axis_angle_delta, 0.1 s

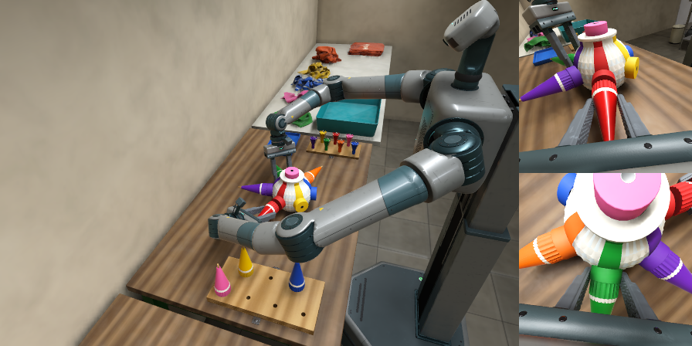R 614 -67 66, -16 20 -97, 79 62 0, 55. L 613 157 70, -33 -84 -42, -93 37 0, 46. Base. Camera 285 1012 930, 31 -75 -59, -94 -34 -5

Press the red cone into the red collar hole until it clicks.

right position: 0.1 0.0 0.1; rotation: -0.02 0.11 -0.99 0.5; gripper: 4.9
left position: -0.3 -0.6 0.0; rotation: -0.13 -0.14 0.98 0.1; gripper: 4.2
base: 0.0 0.0 0.0
